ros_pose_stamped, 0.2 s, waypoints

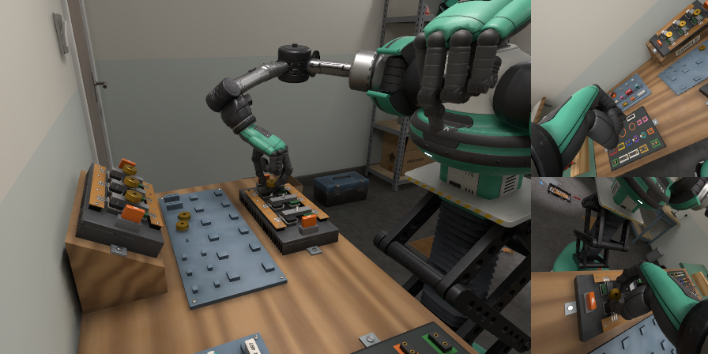R 430 -192 73, -1 2 -100, -77 64 2, 22, tips 15 27 124, 24 65 126, 6 64 125, -10 40 66, -21 39 59. L 431 243 305, 0 0 -100, -100 1 0, 0, tips 21 -44 81, 17 -48 125, 6 -43 74, -10 -40 66, -22 -38 60. Base. Camera 736 500 387, -36 -85 -38, -92 39 0
right_pose: {position: {x: 0.4302, y: -0.1916, z: 0.0728}, orientation: {x: 0.425, y: -0.905, z: -0.010, w: 0.000}}
right_gripper: {position: 0.0225}
right_thumb: {thumb_x: 0.0152, thumb_y: 0.0275, thumb_z: 0.1241}
right_index: {index_x: 0.0238, index_y: 0.0654, index_z: 0.1256}
right_middle: {middle_x: 0.0064, middle_y: 0.0644, middle_z: 0.1253}
right_ring: {ring_x: -0.0101, ring_y: 0.0400, ring_z: 0.0659}
right_little: {little_x: -0.0214, little_y: 0.0392, little_z: 0.0591}
left_pose: {position: {x: 0.4315, y: 0.2431, z: 0.3054}, orientation: {x: -0.702, y: 0.712, z: -0.001, w: 0.001}}
left_gripper: {position: 0.0000}
left_thumb: {thumb_x: 0.0208, thumb_y: -0.0437, thumb_z: 0.0806}
left_index: {index_x: 0.0172, index_y: -0.0479, index_z: 0.1246}
left_middle: {middle_x: 0.0061, middle_y: -0.0433, middle_z: 0.0741}
left_ring: {ring_x: -0.0099, ring_y: -0.0400, ring_z: 0.0665}
left_little: {little_x: -0.0224, little_y: -0.0384, little_z: 0.0600}
base: {forward: 0.0000, left: 0.0000, turn_left: 0.000}

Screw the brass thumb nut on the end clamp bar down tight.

right_pose: {position: {x: 0.4301, y: -0.1923, z: 0.0725}, orientation: {x: 0.320, y: -0.947, z: -0.004, w: 0.003}}
right_gripper: {position: 0.0045}
right_thumb: {thumb_x: 0.0153, thumb_y: 0.0343, thumb_z: 0.1228}
right_index: {index_x: 0.0229, index_y: 0.0601, index_z: 0.1238}
right_middle: {middle_x: 0.0064, middle_y: 0.0609, middle_z: 0.1238}
right_ring: {ring_x: -0.0101, ring_y: 0.0400, ring_z: 0.0629}
right_little: {little_x: -0.0204, little_y: 0.0392, little_z: 0.0561}
left_pose: {position: {x: 0.4309, y: 0.2419, z: 0.3058}, orientation: {x: -0.699, y: 0.715, z: -0.004, w: 0.001}}
left_thumb: {thumb_x: 0.0212, thumb_y: -0.0438, thumb_z: 0.0805}
left_index: {index_x: 0.0170, index_y: -0.0480, index_z: 0.1247}
left_middle: {middle_x: 0.0061, middle_y: -0.0433, middle_z: 0.0740}
left_ring: {ring_x: -0.0099, ring_y: -0.0400, ring_z: 0.0664}
left_little: {little_x: -0.0224, little_y: -0.0384, little_z: 0.0599}
base: {forward: 0.0003, left: 0.0006, turn_left: 0.000}
